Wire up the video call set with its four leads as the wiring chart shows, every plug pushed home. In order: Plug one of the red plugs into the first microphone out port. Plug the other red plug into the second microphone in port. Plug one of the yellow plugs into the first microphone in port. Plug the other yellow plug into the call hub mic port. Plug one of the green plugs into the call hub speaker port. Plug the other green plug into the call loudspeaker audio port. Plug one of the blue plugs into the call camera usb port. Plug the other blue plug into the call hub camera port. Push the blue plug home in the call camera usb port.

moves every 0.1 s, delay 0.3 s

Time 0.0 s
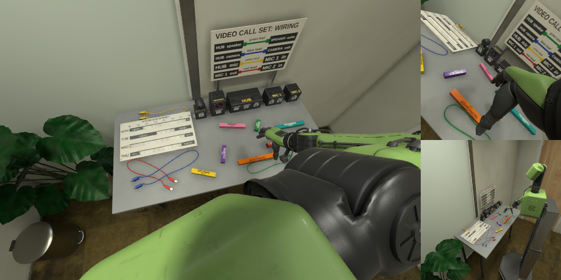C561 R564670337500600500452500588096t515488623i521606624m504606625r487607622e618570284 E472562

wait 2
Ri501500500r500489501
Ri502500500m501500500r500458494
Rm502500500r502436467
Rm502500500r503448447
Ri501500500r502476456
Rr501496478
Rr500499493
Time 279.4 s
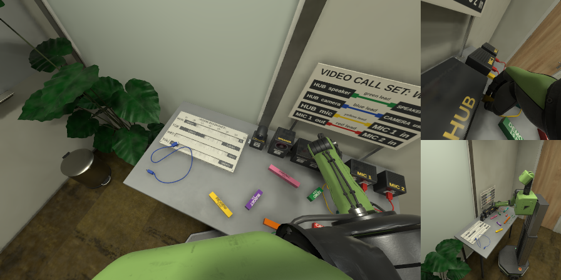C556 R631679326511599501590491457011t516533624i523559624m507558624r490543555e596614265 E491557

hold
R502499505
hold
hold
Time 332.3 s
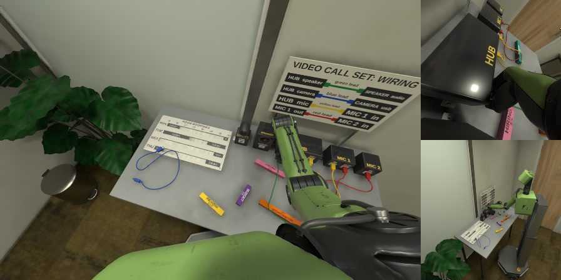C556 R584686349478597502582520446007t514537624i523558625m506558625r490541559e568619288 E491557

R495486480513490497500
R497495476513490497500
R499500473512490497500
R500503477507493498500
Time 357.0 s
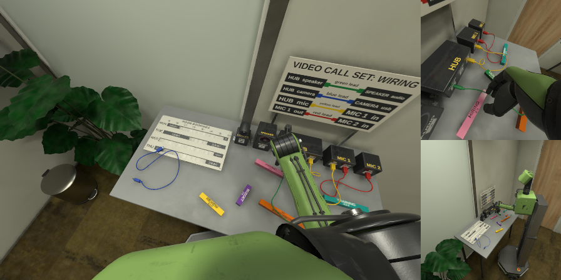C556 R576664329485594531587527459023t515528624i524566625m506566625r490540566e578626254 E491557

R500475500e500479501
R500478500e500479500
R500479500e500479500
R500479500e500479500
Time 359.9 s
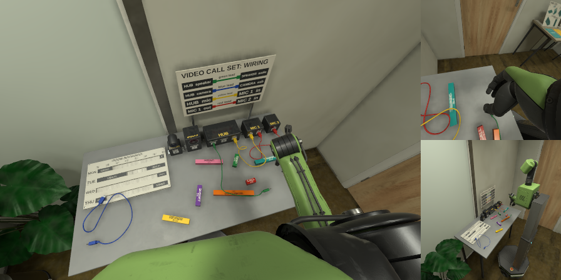C556 R576664329485594531587528459023t515528624i524566625m506566625r490540566e578626254 E491557

hold
hold
hold
hold
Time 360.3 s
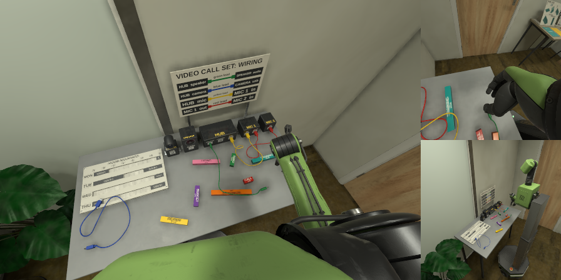C556 R576664329485594531587528459023t515528624i524566625m506566625r490540566e578626254 E491557

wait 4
R496510497499507502500
R492519494498513503500
R489523492498515503500
R489523492497516503500
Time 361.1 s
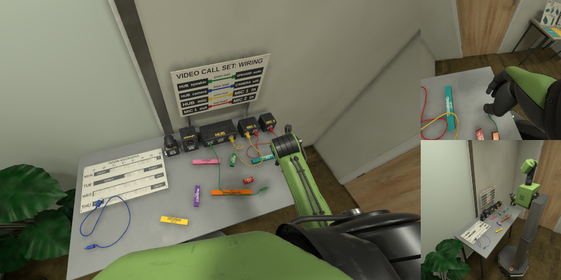C556 R576665329485594531586528458023t515528624i524566625m506566625r490540566e577627255 E491557

R489524492496516503500
R489524492496515502500
R489524493495515501500
R489524494494515501500
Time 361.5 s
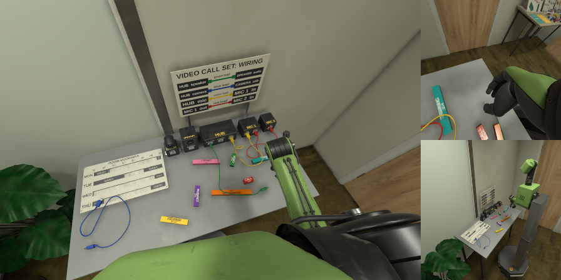C556 R571675326488594531572530438023t515528624i524566625m506566625r490540566e570629255 E491557

R489524494493514500500
R490524495492514499500
R492522496491514498500
R492521497491513498500
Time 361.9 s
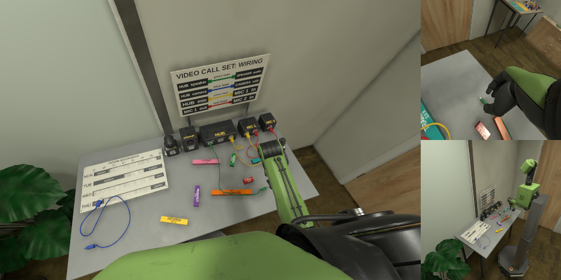C556 R567686322492597525556525421023t515528624i524566625m506566625r490540566e563630259 E491557

R493519498489511498500
R494517498488509498500
R496511499491506499500
R498505499495503499500
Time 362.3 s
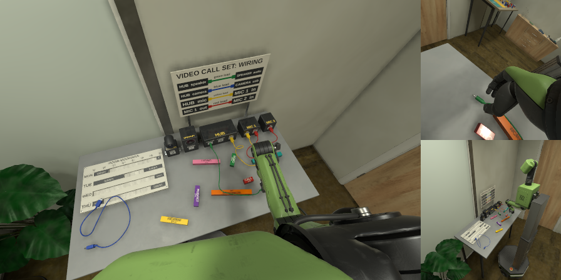C556 R564696320499599513539512409023t515528624i524566625m506566625r490540566e557630269 E491557

hold
hold
hold
hold
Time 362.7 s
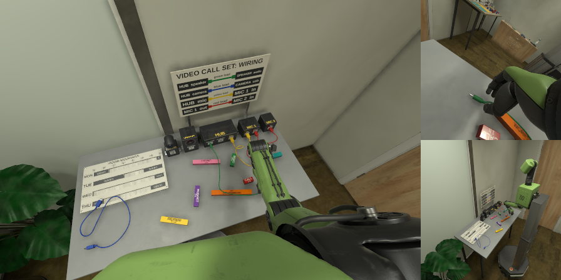C556 R563700319502600501532500405023t515528624i524566625m506566625r490540566e555628275 E491557

hold
R501501501
hold
R500500500
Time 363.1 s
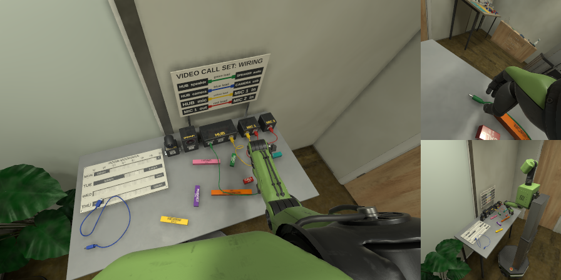C556 R562700319501600501532500405023t515528624i524566625m506566625r490540566e555628275 E491557

hold
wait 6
R508507501497499501500
R515514502494498501500
R512516503496498501500
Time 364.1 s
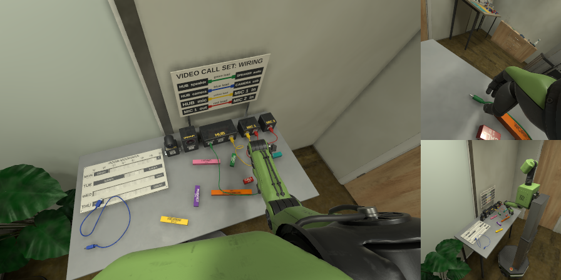C556 R563700319501600501532500405023t515528624i524566625m506566625r490540566e555628275 E491557

R505515501499499501500
R500512499500500501500
R499509499
hold
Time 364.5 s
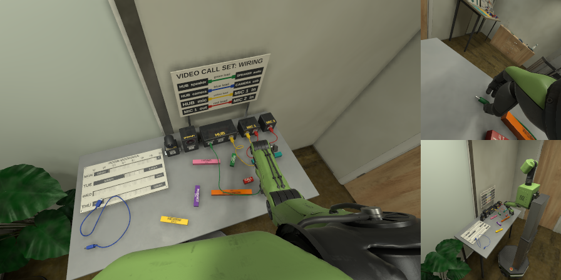C557 R567706319500600495534496406023t515528624i524566625m506566625r490540566e555625282 E491557

hold
hold
R501504498t499501501i500496500m500496500
Rt500501501i500495500m500495500
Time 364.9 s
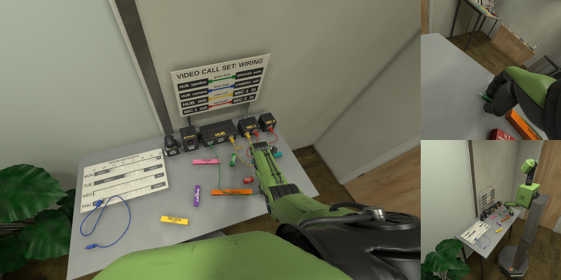C556 R567708321499600496534497406022t516529624i524566625m506566625r490540566e555625284 E491557

Rt500502501i500495500
Rt500502501i500495500m500495500
Rt500503500i500495500m500495500
Rt500503500i500495500m500495500
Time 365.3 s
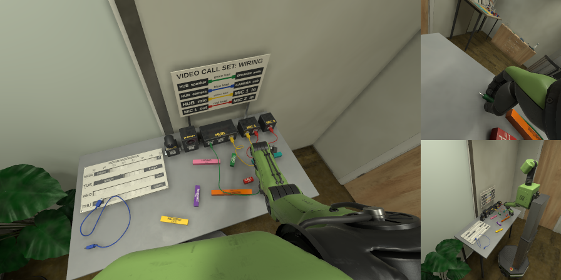C556 R567708321499600497534497406016t515531624i524562625m506562625r490540566e555625284 E491557

Rt500504500i500494500m500495500
Rt500499500i500494500m500501500
Rt500503499i499498499m500498499
Rt500508498i498497498m499496498r500500499
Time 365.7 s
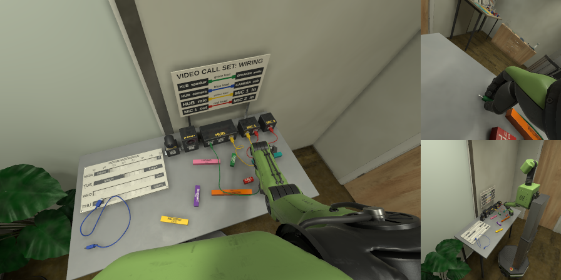C556 R567708321499600497534497406009t515533624i524557626m506558626r490540566e555625284 E491557

Rt501514496i498495497m499493497r500500497
Rt501515495
Ri499494498r500500497
Rr500500497
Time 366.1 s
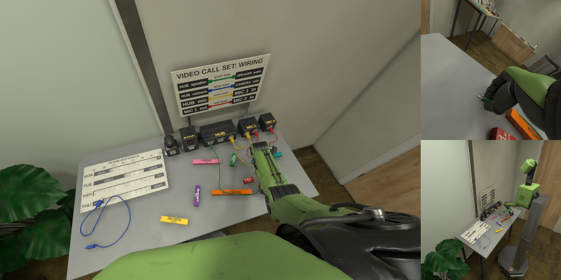C556 R567708321499600497534497406008t515533624i523555625m506556625r490540565e555625284 E491557

Rt501514496
Rr500500497
hold
R501504496498501500500r500501497
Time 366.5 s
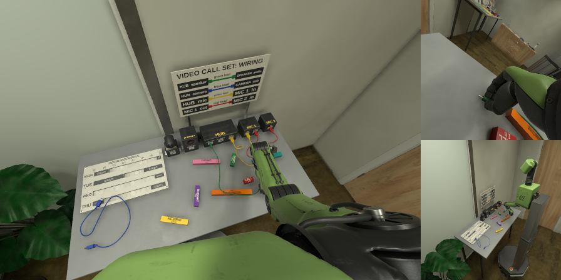C556 R567708321499600497534497406007t515534624i524555625m506556625r490540561e555624284 E491557

R501505496498503498500
R501505496497506497500
R501505496497507496500r500501499
R501505496497506496500
